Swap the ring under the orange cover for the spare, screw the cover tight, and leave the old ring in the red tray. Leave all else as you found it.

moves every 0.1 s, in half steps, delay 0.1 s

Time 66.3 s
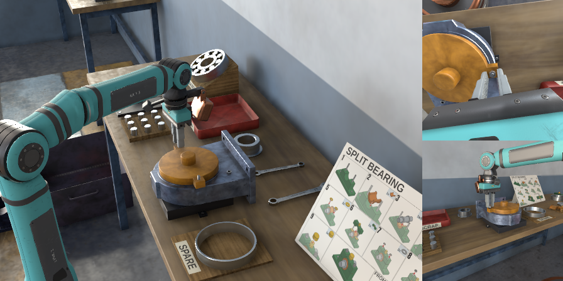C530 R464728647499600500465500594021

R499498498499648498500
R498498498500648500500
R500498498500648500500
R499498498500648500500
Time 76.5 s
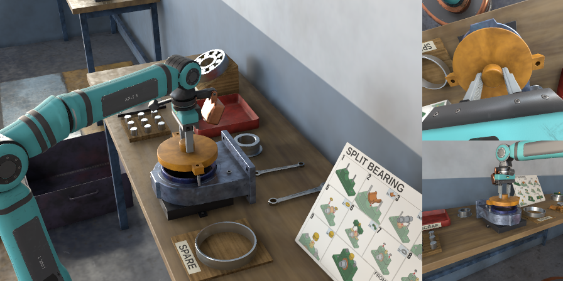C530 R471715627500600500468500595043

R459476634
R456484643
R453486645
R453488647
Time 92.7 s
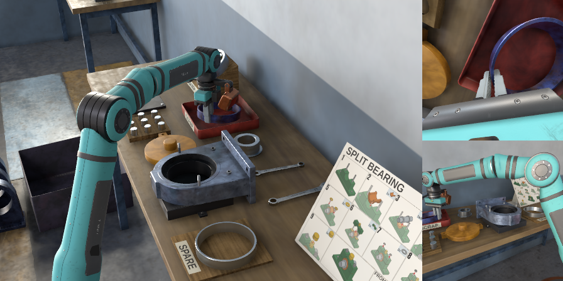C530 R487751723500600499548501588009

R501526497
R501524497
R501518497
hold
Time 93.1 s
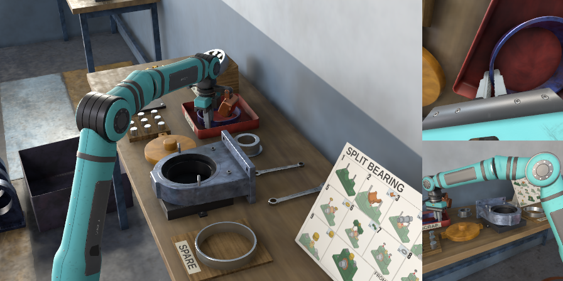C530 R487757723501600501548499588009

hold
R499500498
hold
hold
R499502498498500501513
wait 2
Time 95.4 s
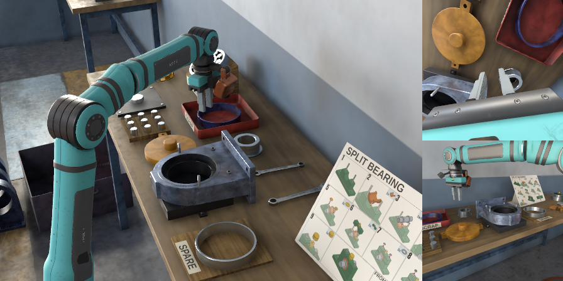C530 R485722689500600501561499579028

R491496334497520500500
R493498332497520500500
R494498333499520499500
R492498333500520500500
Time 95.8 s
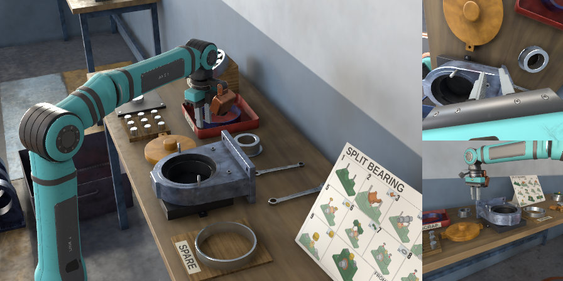C530 R484722659500600500570500571028

R491496335500520500500
R492496335500520500500
R493498335498520499500
R492498333498520499500
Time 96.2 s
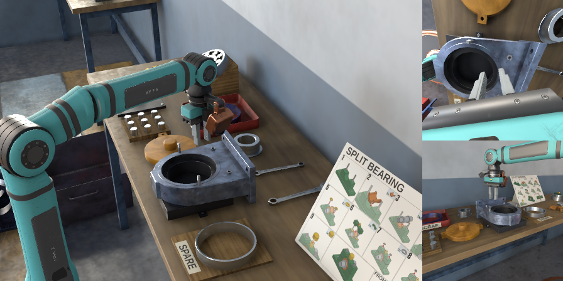C530 R483722632500600501578500562028

R492498334497520500500
R492496335497520500500
R493498335497520501500
R492496335498520499500
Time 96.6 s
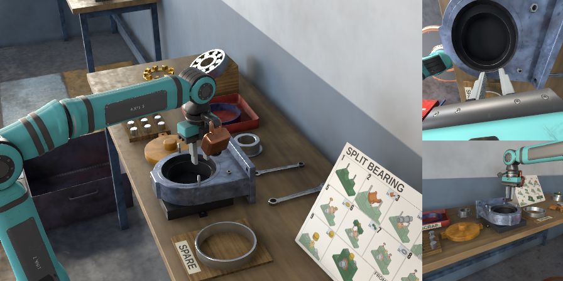C530 R482722609499600501584500554028

R492498333498520499500
R491496334498520499500
R492498332498520499500
R493506335498520499500
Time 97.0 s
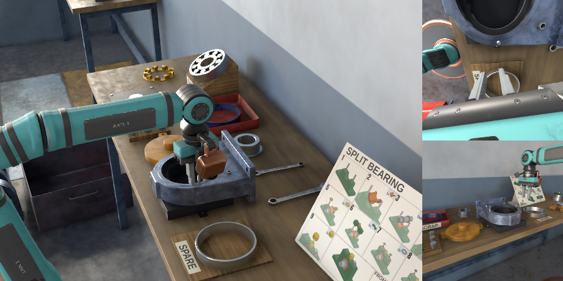C530 R480722579500600501590500543028

R493522343498520499500
R495554369496516498500
R496592412
R498610452
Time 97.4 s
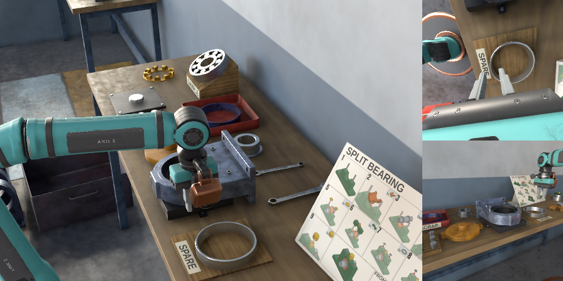C530 R479726557500600502594500534028

R498602480497502501500
R500574494
R499540497
hold
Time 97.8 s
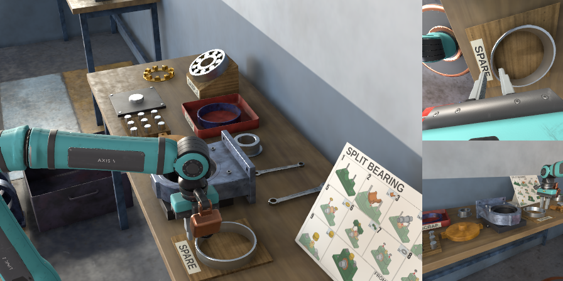C530 R479742552499600500595500532028

hold
hold
hold
R498512499
R498528499
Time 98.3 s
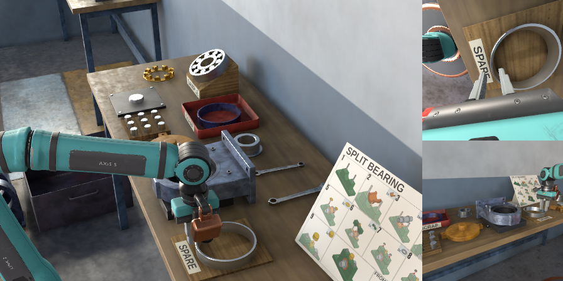C530 R479744552499600500595500532028

R499544497
R499550497
R499552497
R499546497
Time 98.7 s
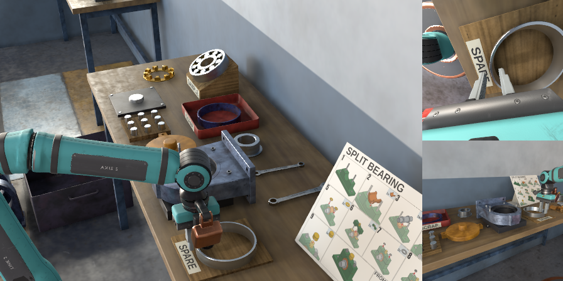C530 R479750551499600500595501532028

R499532497
hold
R498504499
hold
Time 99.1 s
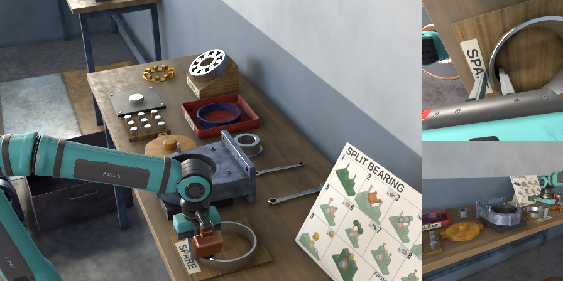C530 R480756551499600500595500532028

R498498499501500498472
hold
R498498499
hold
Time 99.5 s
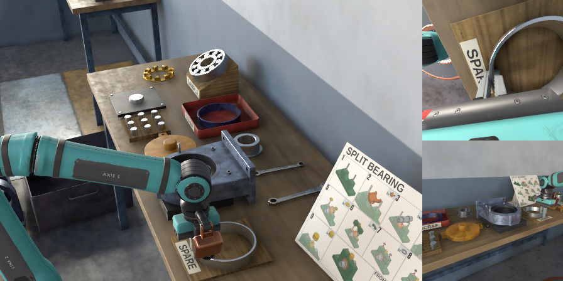C530 R479757551500600500595500532009

R498496499
R498484499
R498472499
R498456499
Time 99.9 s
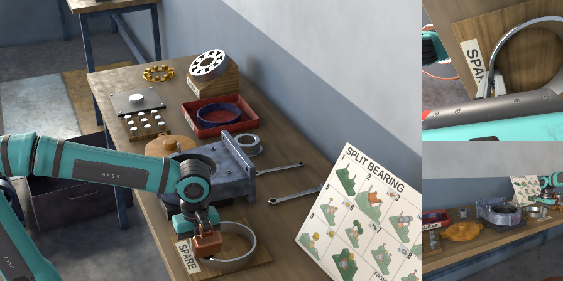C530 R479756551500600500595500532009

R498446499500500500500
R498428499
R498408499
R502388501
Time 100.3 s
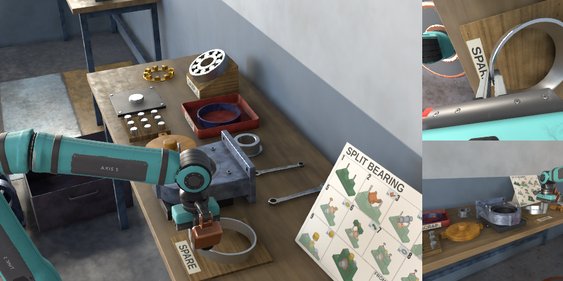C530 R479748551498600500595502532009

R500376500
R500374500
R500378500
R500396500
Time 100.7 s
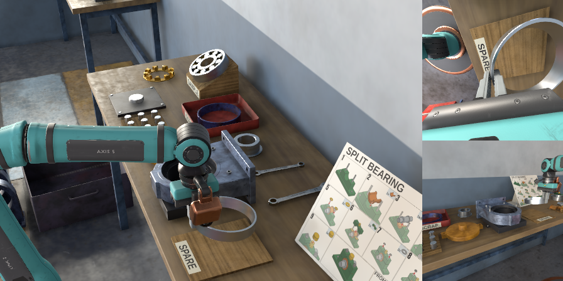C530 R479729551498600500595502532009

R500420500
R498450499
R498472499
hold
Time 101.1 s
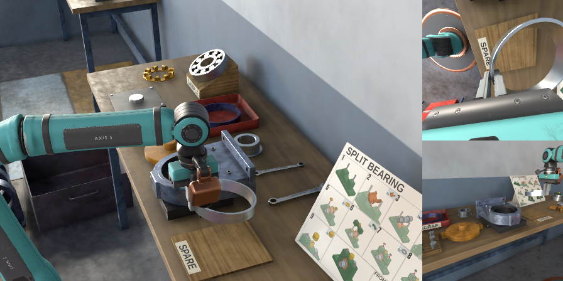C530 R479717551498600500595502532009

hold
R500494500
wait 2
R493494514502500494500
R483494530
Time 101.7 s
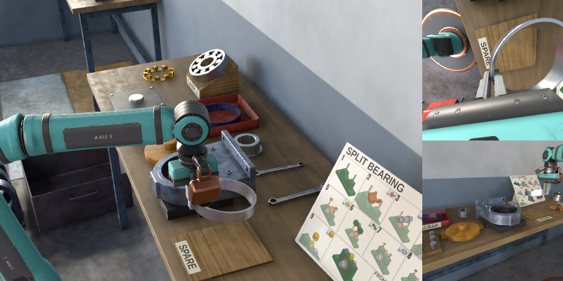C530 R479717551498600500595502532009

R470492557
R460492581502500494500
R449494605
R442494622
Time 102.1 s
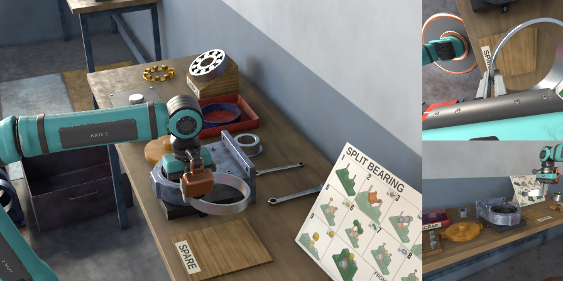C530 R475717561499600499595501532009

R435494630
R433492634
R433494636
R433494636
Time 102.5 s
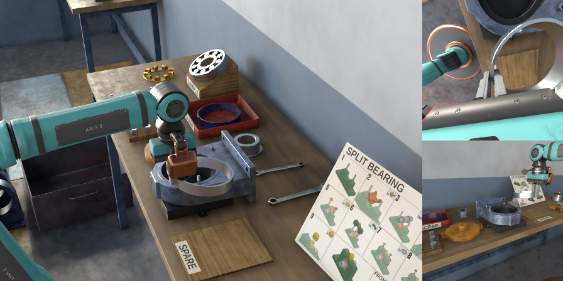C530 R465717581500600499595500532009

R433494636
R433494634
R439500625
R446512610
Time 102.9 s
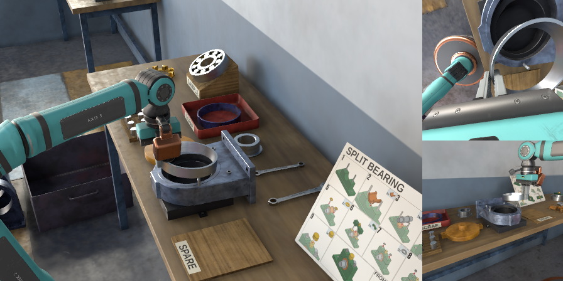C530 R454717603500600499595500532009

R461534578
R478554545
R489560520
R496556505
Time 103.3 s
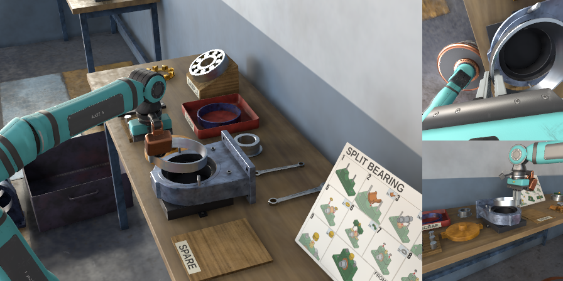C530 R448725616499600500595501532009

R499546502
R501540498
R501530498
R499524497
